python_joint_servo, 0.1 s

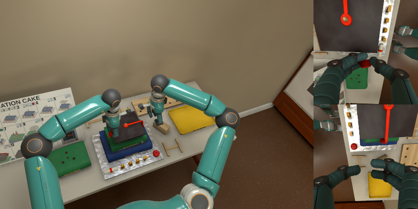R joints 146 76 -91 98 118 -100 49, 489 -221 255, 0 -1 -100, 100 6 0, 18, tips 0 -18 129, 12 17 131, -12 17 131. L joints 141 39 -82 81 -65 95 -104, 492 -25 222, 0 1 -100, -100 -6 0, 10, tips 0 16 146, 12 -4 143, -12 -18 147. Torso joints 367. Base. Camera -98 89 1133, 58 -30 -76, -35 -93 11
right.servo_j([2.542, 1.328, -1.590, 1.703, 2.064, -1.739, 0.857])
right.gripper.move(0.018)
right.move_thumb(0.000, -0.018, 0.129)
right.move_index(0.012, 0.017, 0.131)
right.move_middle(-0.012, 0.017, 0.131)
left.servo_j([2.467, 0.678, -1.432, 1.406, -1.130, 1.665, -1.808])
left.gripper.move(0.010)
left.move_thumb(0.000, 0.016, 0.146)
left.move_index(0.012, -0.004, 0.143)
left.move_middle(-0.012, -0.018, 0.147)
torso.move(0.367)
base.move(0.000, 0.000, 0.000)

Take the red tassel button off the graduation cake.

right.servo_j([2.499, 1.206, -1.590, 1.617, 2.040, -1.688, 0.873])
right.move_thumb(0.000, -0.018, 0.130)
left.servo_j([2.458, 0.834, -1.437, 1.639, -1.105, 1.629, -1.742])
left.gripper.move(0.000)
left.move_thumb(0.000, 0.004, 0.142)
left.move_middle(-0.012, -0.001, 0.141)
